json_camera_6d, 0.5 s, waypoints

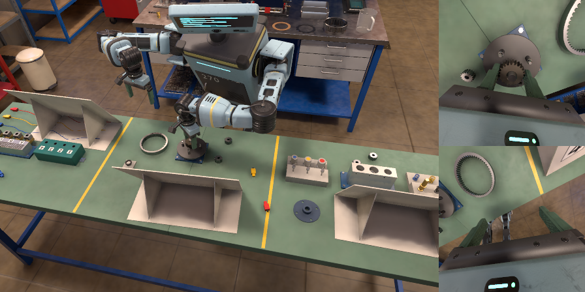R -355 -220 1445, 3 70 72, -88 -32 35, 110. L -125 -17 1392, 4 69 72, -55 -59 59, 50. Base. Camera 1055, -3 -69 -72
{"right": {"position": [-0.355, -0.220, 1.445], "rotation": [-0.477, 0.641, -0.601, -0.878, -0.322, 0.354], "gripper": 0.110}, "left": {"position": [-0.125, -0.017, 1.392], "rotation": [-0.833, 0.421, -0.358, -0.552, -0.589, 0.590], "gripper": 0.050}, "base": [0.000, 0.000, 0.000]}

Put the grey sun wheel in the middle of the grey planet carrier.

{"right": {"position": [-0.355, -0.220, 1.445], "rotation": [-0.477, 0.641, -0.602, -0.878, -0.322, 0.354], "gripper": 0.110}, "left": {"position": [-0.124, -0.008, 1.402], "rotation": [-0.833, 0.423, -0.356, -0.552, -0.589, 0.591], "gripper": 0.040}, "base": [0.000, 0.000, 0.000]}
